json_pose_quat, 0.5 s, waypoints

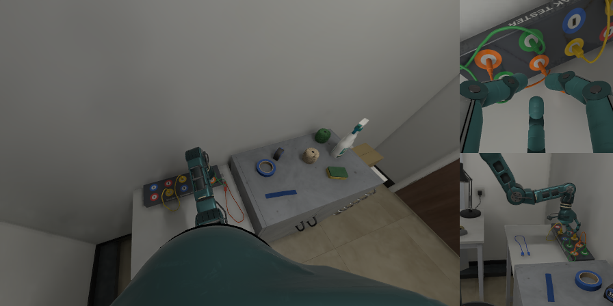R 561 35 153, 40 23 -89, 60 67 45, 24, tips 0 -20 153, 17 10 152, -17 10 153. Base. Camera 104 -17 912, 59 -14 -79, -23 -97 0
{"arm": {"position": [0.561, 0.035, 0.153], "rotation": [0.147, 0.362, 0.901, 0.188], "gripper": 0.024, "thumb": [0.000, -0.020, 0.153], "index": [0.017, 0.010, 0.152], "middle": [-0.017, 0.010, 0.153]}, "base": [0.000, 0.000, 0.000]}

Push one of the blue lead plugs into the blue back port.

{"arm": {"position": [0.440, 0.040, 0.094], "rotation": [0.074, 0.160, 0.984, -0.007], "index": [0.018, 0.010, 0.152], "middle": [-0.018, 0.011, 0.153]}}
